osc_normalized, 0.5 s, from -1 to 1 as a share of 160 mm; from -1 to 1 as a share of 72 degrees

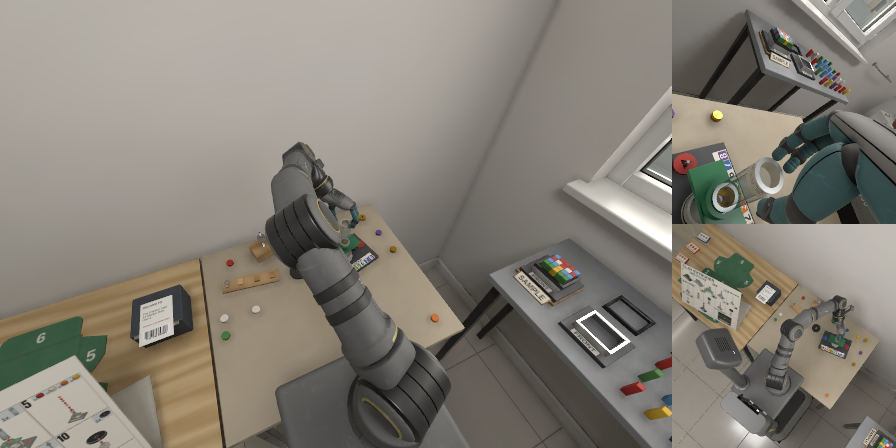R 487 -107 182, -1 -4 -100, -73 -68 3, 34, tips 8 16 104, 19 63 106, 3 61 105. Base. Camera 12 127 749, 62 -27 -74, -40 -92 0

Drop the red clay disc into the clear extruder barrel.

[0.171, 0.466, 0.014, 0.005, -0.004, 0.259, 0.03, 0.012, -0.002, 0.000, -0.003, -0.003, -0.003, 0.003, 0.006, 0.000, 0.000, 0.000, 0.000]
